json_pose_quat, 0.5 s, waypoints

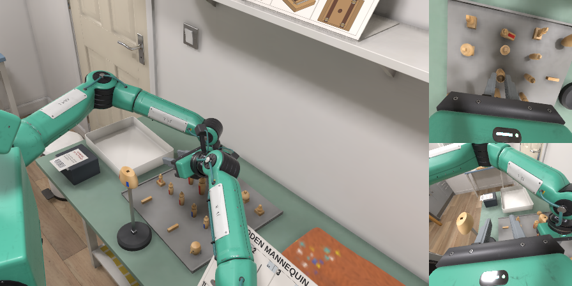R 520 203 1085, -30 86 -41, 94 34 0, 41. L 684 255 874, 6 -20 -98, -96 -29 -1, 20. Base. Camera 247 -639 1795, 34 73 -60, 92 -39 5
{"right": {"position": [0.520, 0.203, 1.085], "rotation": [0.442, -0.484, -0.687, -0.313], "gripper": 0.041}, "left": {"position": [0.684, 0.255, 0.874], "rotation": [0.060, 0.798, -0.594, 0.085], "gripper": 0.020}, "base": [0.000, 0.000, 0.000]}

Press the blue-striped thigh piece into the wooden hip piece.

{"right": {"position": [0.520, 0.203, 1.084]}, "left": {"position": [0.684, 0.254, 0.875], "gripper": 0.000}}
